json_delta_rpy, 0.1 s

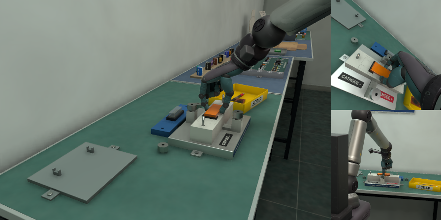R 584 -32 77, 0 1 -100, 98 19 0, 16, tips 15 24 124, 16 66 125, 6 45 62, -10 43 56, -22 42 51. Camera 268 613 346, 56 -75 -36, -80 -60 0

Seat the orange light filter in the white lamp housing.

{"arm": {"position": {"x": 0.4, "y": 0.2, "z": 0.5}, "grip": 0.03, "thumb": {"thumb_x": 0.0, "thumb_y": -5.1, "thumb_z": 0.6}, "index": {"index_x": -0.5, "index_y": 3.5, "index_z": 0.5}}}
